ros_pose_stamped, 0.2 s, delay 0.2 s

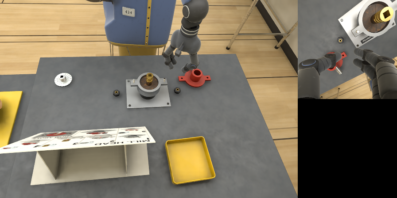R 519 179 150, 0 2 -100, -53 -85 -1, 30, tips 0 -26 175, 15 26 177, -15 27 177. Base. Camera 1050 8 763, -51 6 -86, 0 100 7
pose: {position: {x: 0.5189, y: 0.1794, z: 0.1503}, orientation: {x: -0.962, y: 0.274, z: 0.004, w: 0.007}}
gripper: {position: 0.0302}
thumb: {thumb_x: 0.0000, thumb_y: -0.0264, thumb_z: 0.1754}
index: {index_x: 0.0152, index_y: 0.0258, index_z: 0.1773}
middle: {middle_x: -0.0152, middle_y: 0.0267, middle_z: 0.1770}
base: {forward: 0.0000, left: 0.0000, turn_left: 0.000}

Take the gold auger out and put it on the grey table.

pose: {position: {x: 0.5534, y: 0.0915, z: 0.1701}, orientation: {x: -0.942, y: 0.335, z: -0.001, w: 0.003}}
gripper: {position: 0.0349}
thumb: {thumb_x: 0.0000, thumb_y: -0.0300, thumb_z: 0.1766}
index: {index_x: 0.0152, index_y: 0.0285, index_z: 0.1781}
middle: {middle_x: -0.0152, middle_y: 0.0282, middle_z: 0.1778}
